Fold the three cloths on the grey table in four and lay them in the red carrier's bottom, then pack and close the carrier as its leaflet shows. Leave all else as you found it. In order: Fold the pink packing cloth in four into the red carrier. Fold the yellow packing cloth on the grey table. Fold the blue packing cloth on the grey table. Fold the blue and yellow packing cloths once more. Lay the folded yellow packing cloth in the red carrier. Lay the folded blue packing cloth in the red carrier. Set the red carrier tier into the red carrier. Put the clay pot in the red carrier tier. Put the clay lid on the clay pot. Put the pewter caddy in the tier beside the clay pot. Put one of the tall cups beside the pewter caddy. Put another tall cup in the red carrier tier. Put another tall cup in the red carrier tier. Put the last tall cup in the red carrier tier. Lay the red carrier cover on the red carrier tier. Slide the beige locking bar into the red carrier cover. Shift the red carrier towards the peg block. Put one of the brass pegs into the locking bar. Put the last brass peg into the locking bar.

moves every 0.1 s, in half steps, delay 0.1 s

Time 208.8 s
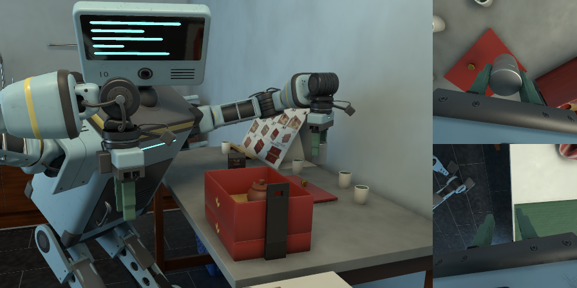C513 R458575431500600499545499411041e382531419 L581578561500600501442501419047e550548630

L470486415498526501500
L468486416500526500500e512476436
L469486418500526500500e508470434
L471486417499524498500e505474433
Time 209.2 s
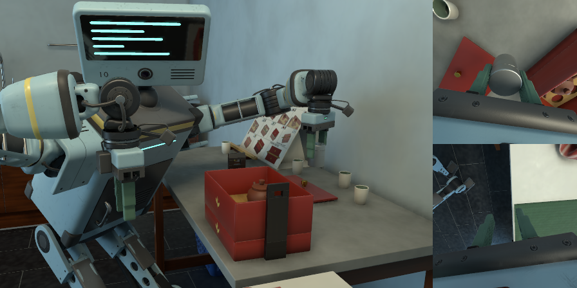C513 R458575431500600499545499411041e382531419 L574575543500600501427500432047e554544616

L470486415500524500500e503482430
L468486416500526500500e501486426
L466486417500524500500e496484427
L464490421500524500500e493486429
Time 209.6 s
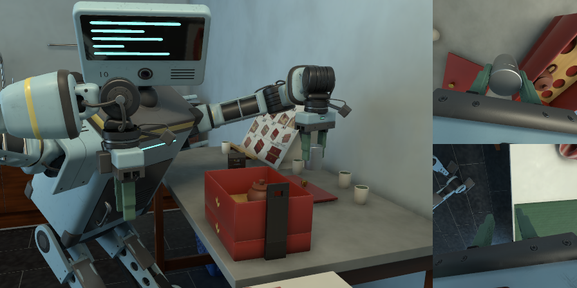C513 R458575431500600499545499411041e382531419 L567572525500600500415500447047e554539600

L458492422498522501500e490490433
L453494426497520499500e489492434
L448496429499518498500e485490436
L444500431500516500500
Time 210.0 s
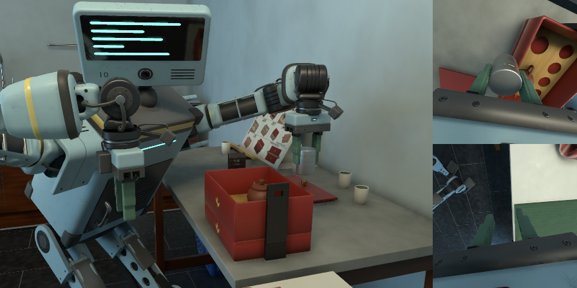C513 R458575431500600499545499411041e382531419 L558571508500600500408500461047e552536584

L445502435500514500500
L450508444500512500500
L456514457500508500500
L461520468498504501500
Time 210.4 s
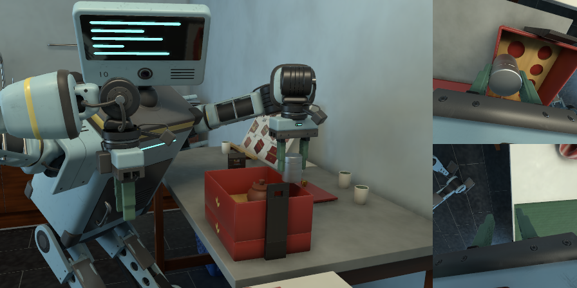C513 R458575431500600499545499411041e382531419 L546572495500600500405500470047e549536571

L470518479
L480514487
L490508495
hold
